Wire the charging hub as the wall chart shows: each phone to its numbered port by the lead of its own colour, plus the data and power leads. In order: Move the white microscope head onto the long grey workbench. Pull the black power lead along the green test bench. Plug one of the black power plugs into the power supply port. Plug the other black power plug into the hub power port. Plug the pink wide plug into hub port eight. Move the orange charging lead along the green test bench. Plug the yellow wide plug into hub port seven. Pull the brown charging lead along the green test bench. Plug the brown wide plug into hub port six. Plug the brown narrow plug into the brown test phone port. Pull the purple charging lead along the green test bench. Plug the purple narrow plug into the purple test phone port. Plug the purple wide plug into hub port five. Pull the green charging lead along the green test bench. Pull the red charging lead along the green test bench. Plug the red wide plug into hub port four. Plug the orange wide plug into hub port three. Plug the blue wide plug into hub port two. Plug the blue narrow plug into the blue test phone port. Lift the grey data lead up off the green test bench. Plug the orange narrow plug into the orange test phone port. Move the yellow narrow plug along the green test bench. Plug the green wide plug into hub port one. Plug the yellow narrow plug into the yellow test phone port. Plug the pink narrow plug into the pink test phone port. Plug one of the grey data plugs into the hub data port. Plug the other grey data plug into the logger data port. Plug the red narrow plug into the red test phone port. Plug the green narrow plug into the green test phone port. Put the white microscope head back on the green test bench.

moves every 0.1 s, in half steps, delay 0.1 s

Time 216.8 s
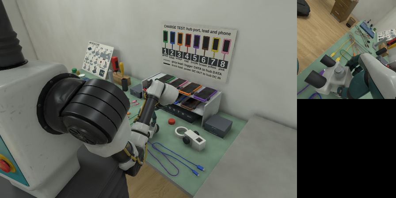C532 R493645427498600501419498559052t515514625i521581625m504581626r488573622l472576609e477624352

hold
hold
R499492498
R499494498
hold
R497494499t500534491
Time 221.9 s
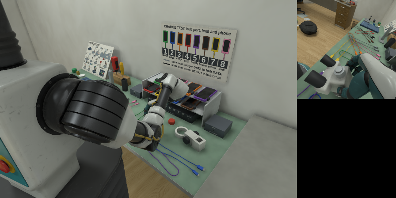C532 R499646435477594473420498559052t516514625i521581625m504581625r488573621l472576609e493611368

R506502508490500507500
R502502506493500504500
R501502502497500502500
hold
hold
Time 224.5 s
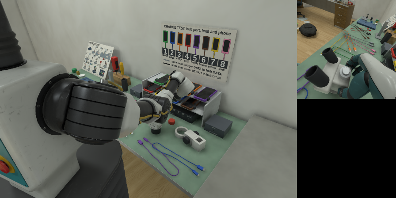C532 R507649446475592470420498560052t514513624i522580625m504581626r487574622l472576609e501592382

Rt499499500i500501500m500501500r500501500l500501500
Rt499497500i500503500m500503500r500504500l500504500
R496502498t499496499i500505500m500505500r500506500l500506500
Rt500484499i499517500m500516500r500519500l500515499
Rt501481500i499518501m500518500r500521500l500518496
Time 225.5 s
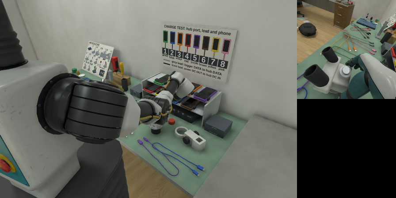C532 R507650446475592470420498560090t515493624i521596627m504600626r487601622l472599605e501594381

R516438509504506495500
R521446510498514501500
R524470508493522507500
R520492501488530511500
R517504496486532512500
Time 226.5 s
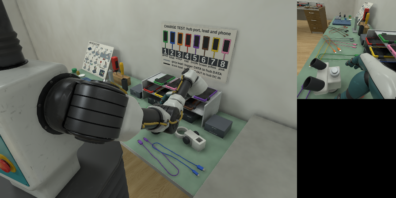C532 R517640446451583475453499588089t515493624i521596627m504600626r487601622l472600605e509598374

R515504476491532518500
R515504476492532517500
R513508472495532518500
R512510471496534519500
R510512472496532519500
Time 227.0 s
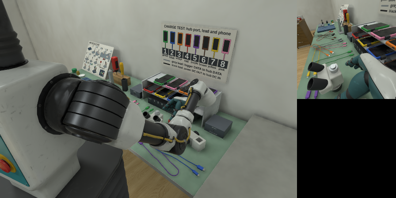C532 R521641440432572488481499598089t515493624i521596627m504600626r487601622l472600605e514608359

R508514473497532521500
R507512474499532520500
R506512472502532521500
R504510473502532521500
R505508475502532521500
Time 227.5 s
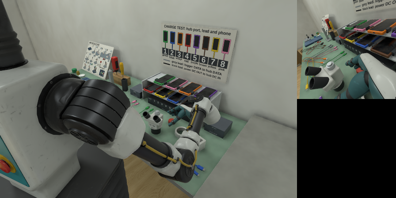C532 R523645434419558510512500599089t515493624i521596627m504600626r487601622l472600605e516616340

R504506478504532521500
R503506479507530522500
R502506477507530522500
R500506478509532521500
R496508483509532521500
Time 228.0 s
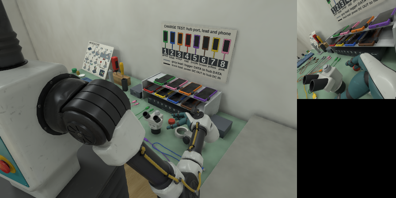C532 R525647429416540536540500592089t515493624i521596627m504600626r487601622l472600605e516620322

R491510487511530519500
R484516494510526515500
R478520500508520512500
R482512502504510507500
R491504501
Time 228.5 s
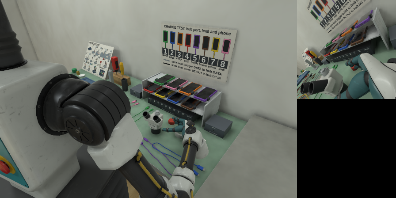C532 R522650428422524558560501580089t515493624i521596627m504600626r487601622l472600605e509623310

R498498501500500500500
hold
hold
hold
R481500511504500507500t500499500i500506498m500501499r500501500l500501500
R467504522509500511500
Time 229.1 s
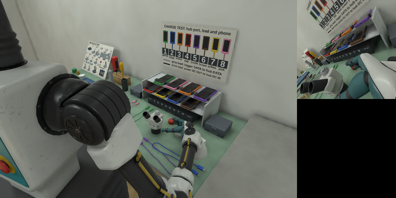C532 R521651428422524559560500580090t515493624i521596627m504600626r487601622l472600605e508624310

R460506527511500512500m500501500
R460506527509500511500
R463510527507500507500
R466512525503500505500
R470512520
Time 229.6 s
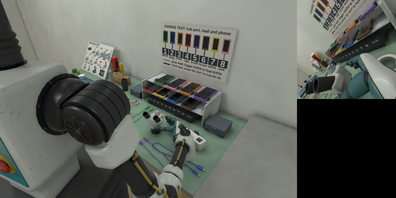C532 R512653436421511560560500580092t515492624i521597627m504601625r487602622l472599605e501627317

R472510519
R475506517
R478502514
R487500509i500505498
Ri500506498
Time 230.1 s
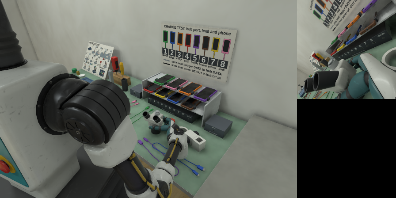C532 R505656440421511560560500580092t514492624i521598627m504601625r487602622l472599605e495628322

Rt501500500
Rt501507500i500502498m500494500r500494500l500495502
Rt501512500i500493499m500488500r500488500
Rt500505500l500495502
Rt500505500i500493499m500495500r500495500l500499501
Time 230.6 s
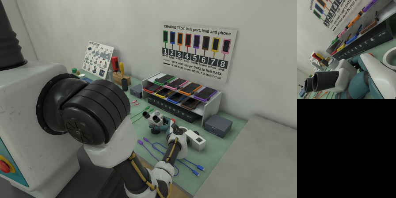C532 R505656440421510560560500580077t515501624i520594627m504593625r487593622l473592608e495629323

Rt500509500i500502500m500498500
Rt501522499i500496501m500495499
Rt501523499i500493501m500494500r500498500l500499501
Rt502529496i500488500m501492499
Rt503532495i500486501m501488499
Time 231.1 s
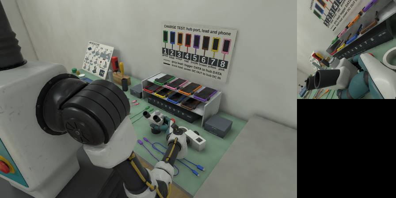C532 R505656440421511560560500580065t515510624i521590626m504590625r487589622l473591609e495629323

R500490500t503534493i500485499m501485498r500497500l500499500
R500482500i500484499m500484498r500495500l499498500
R498470501r501495500
R498462501t505534493
R497470499
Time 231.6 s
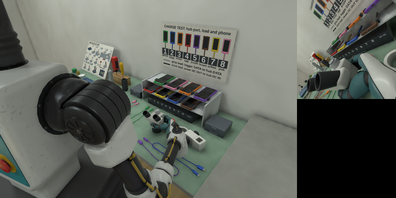C532 R505653440421511560560501580064t512510624i520589626m503590625r487589622l473583611e494629322

R497480499
Rt507534493i500485500r500495500l499504498
hold
R499492498
R503476498
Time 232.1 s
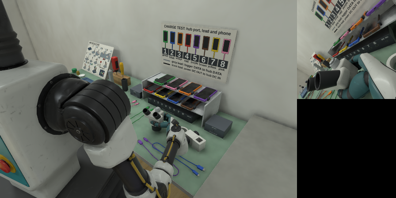C532 R505650440421511560560500580064t513510624i520589626m503590625r487589622l473583611e494629321

R509460496500502500500
R523448492502504499500t508534493
R539448486500504500500
R552452485501506502500
R559460485501508502500
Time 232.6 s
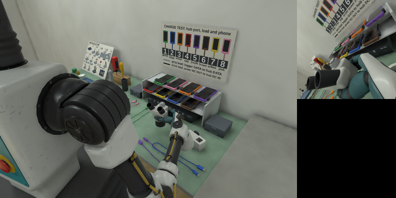C532 R512641438422511562562500578064t514510625i520589626m503589625r487588622l473583611e498628318

R563466482500508500500
R561468483500506500500
R559472485500508500500
R555478485502508499500
R543482488500506500500
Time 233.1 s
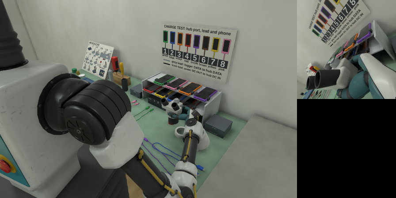C532 R530634435427511568568500573064t515510625i520589626m503589625r487588622l473584611e511622312

R531486492500504500500
R514490496
R503492498
hold
hold
B500500499
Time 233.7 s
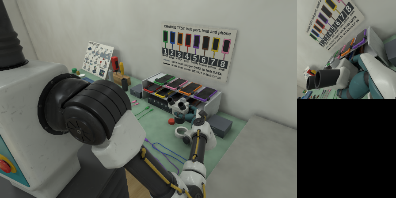C532 R536633433429511569570500572064t515510625i520589626m503589625r487588622l473584611e516619311

B500500492
B501501479
B502501465
Rt505534493i500484500m501485498 B503501452
B504501441
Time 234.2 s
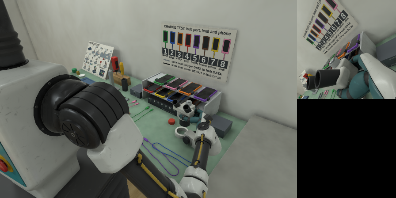C532 R543633425434511575575500566064t515510625i520589626m503589625r487588622l473584611e515619306

B504502433
B504502429
B504501428
B504501430
B504502436
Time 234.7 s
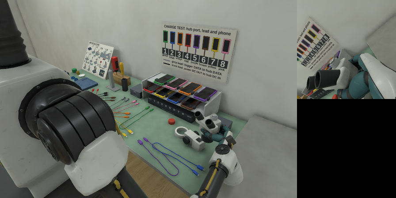C532 R564632395456511589589500545064t514510625i520589626m503589625r487588622l473584611e507619288

B503502445
B502501457
B502500471
B501500486
hold
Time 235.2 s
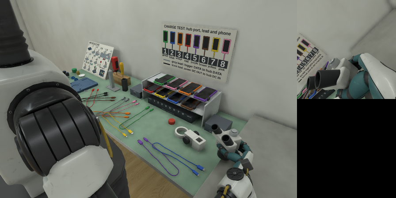C532 R573632374471511595596500529064t514510625i520589626m503589625r487588622l473584611e498619276

hold
R510494486500502500500 B500500500
R524498472500504500500
R536500464499506498500
R539498462500506500500
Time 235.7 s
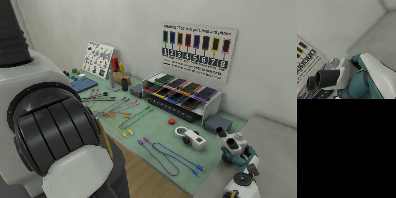C532 R577633370473511596596500527064t514510625i520589626m503589625r487588622l473585610e499618274

R541496461500506500500
R539496462500506500500
R541500463500506500500
R539504465500504500500
R527512475500502500500
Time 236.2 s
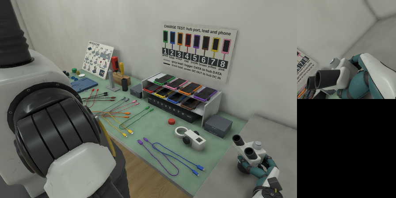C532 R590635359478511597598500522064t514510625i520589626m503589625r487588622l473585610e506612271

R516514484500502500500
R504508495500502500500
hold
hold
hold
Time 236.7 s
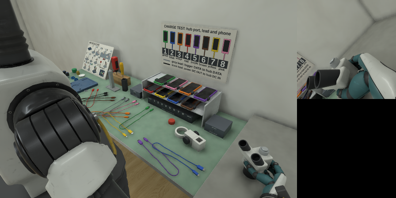C532 R593638357480511597598500521064t515510625i520589626m503589625r487588622l473585610e509611273

R497498499
R497500499
R497502499
hold
Rt503534492l500501499
hold
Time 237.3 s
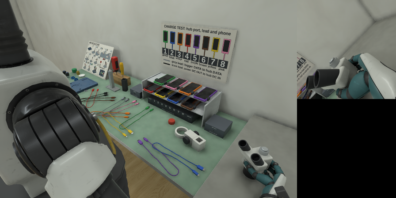C532 R593638357480511597598499521064t516510625i521589626m504589625r487588622l473586610e509611273

hold
R498494501500500500500
hold
Rt502534493
hold
R498494501500500500500
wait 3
R498498501t501525496i500489500m501489499r500497500l500501500
R497500499t500507500i500497500m500497500r500499500
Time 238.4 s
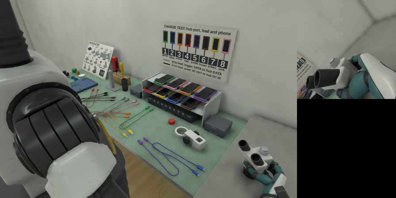C532 R593638357480511597598499521064t516510624i520589626m504589625r487588622l473583611e509611273

R497502499499500503500t500499500i500501500m500501500r500501500
Rt500497500i500503500m500503500r500504500l500503499
R496502501t500496500i500505501m500505500r500505500l500504499
Ri500504500r500503500l500501500
Rt500487499i500508499m500509500r500506500l499508497
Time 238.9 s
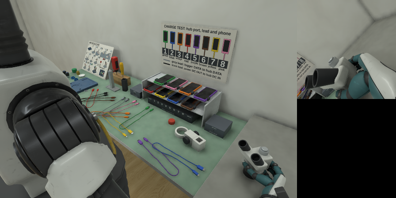C532 R593639357479510597598500521073t516506624i521595626m504594625r487592622l473585610e509611273

Rt500485500i500511498m500511500r500509500l500509497
Rt499489500i500509498m500506500r501509500l499513495
Ri500503499m500501500
R499494498i500497501l499507497
R501492487
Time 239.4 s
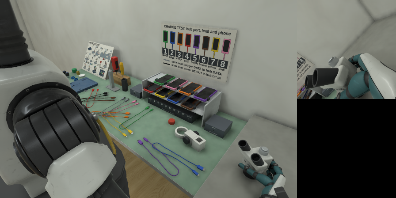C532 R593639357479510597598500521096t515491624i521605624m504603625r488602622l472599605e509611273

R504488473l500502499
R505484461
R507480452497500499500
R508476447492500498500
R508474447488500496500
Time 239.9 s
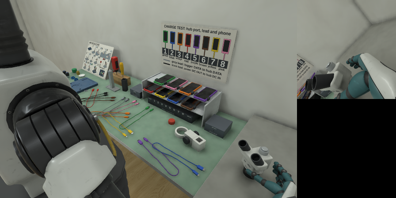C532 R595636347480512597598500520096t515491624i521602625m504603625r488603622l472601604e510607267

R508474451483500497500
R508476458483500497500
R503482476489500498500
hold
hold
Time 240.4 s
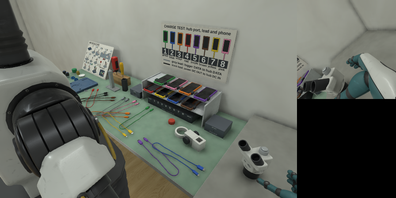C532 R597632336480524595598500520096t515491624i521602625m504603625r488603622l472601604e511598257

hold
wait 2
Ri499501500m500492500r500498500
Rt500498499i497502499m500466492r500476499l501490504
Rt500497499i496502499m501447469r501447481l504461503
Rt500497499i496503499m502455454r502445456l507441481
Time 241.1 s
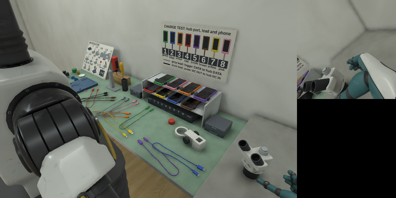C532 R597632336480524595598500520084t515491624i519602625m504577621r488585622l473594607e511598257

Rm501480463r502467451l505453457
Rm501495481r501491470l503480458
Rm501499493r501499489l500498476
Rl500500494
Rr500500498l501500498
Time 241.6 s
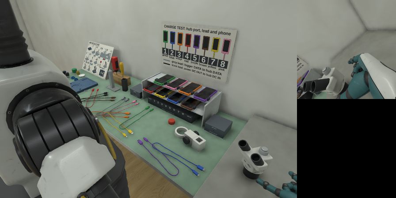C532 R597632336480524595598500520071t515488623i516606624m506544575r490539570l479538562e511598256

Rr500501497l500501497
R502488499496498498500t500514502i499485502
R511466491488498496500t500517499i499483499
R518444488478496496500t500514497i500486496
R524434496469494494500t500510491i501487484
R529434507466492492500t501511484i501489484
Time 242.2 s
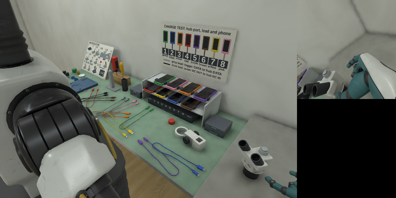C532 R600626334479533592598500522046t515504623i515588623m506544574r490540567l478539559e513594254

R530436513465492490500t501511486i501490489
R528442517463494488500t501511491i501490497
R527444523463494488500t501510497i502488500
R525446524463492488500t501511499i501489500
R524446525463492488500t501508500i501495500
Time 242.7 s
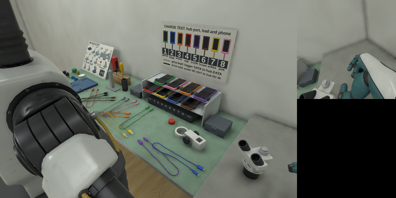C532 R608612337478563575596500529020t517522606i517569608m506544574r490540567l478539559e521592262

R523446528463492488500i500496500
R521448532462492487500t500503500i500499500
R517452532465492487500t500498499i501495498m500500499r500500499
R511460527471494488500t499497500i500499500m499500500
R505470518479496490500t500501499i500498499m499500500
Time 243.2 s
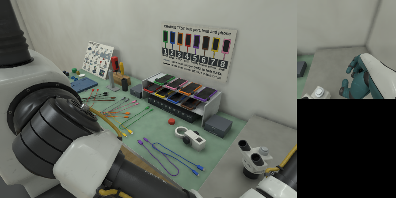C532 R615599344481586548593500536008t518530606i518562607m506544574r490540566l478539559e531592287

R501482509489498495500t501508497i501494497m500500498r500500498l501500498
Rt500503500i500501500m501500500r499500500l501500500
Rt500503500i500498500m500500499r500500499l501500500
Rt500499502i499504502m500500502r500500501l500500501
Rl500500501 B500500501
